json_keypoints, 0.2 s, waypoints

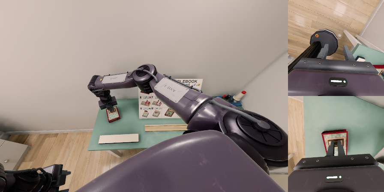R 560 4 845, -1 0 -100, -9 -100 0, 10. L 251 283 919, 0 0 -100, 98 -19 0, 50. Base. Head -29 52. Camera 120 -34 1484, 54 -30 -79, -48 -88 0
{"right": {"points": [560.6, 3.3, 965.3, 561.3, 18.8, 845.3, 558.7, -11.1, 845.2]}, "left": {"points": [251.7, 282.7, 1039.0, 285.7, 276.0, 918.9, 217.0, 289.3, 919.1]}, "base": [0.0, 0.0, 0.000], "head": [-0.498, 0.901]}

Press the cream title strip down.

{"right": {"points": [560.0, 4.0, 963.3, 561.0, 19.1, 843.3, 558.1, -11.7, 843.4]}, "left": {"points": [252.3, 282.6, 1038.9, 286.3, 275.8, 918.8, 217.6, 289.1, 919.0]}, "base": [0.1, 0.4, 0.001], "head": [-0.496, 0.901]}
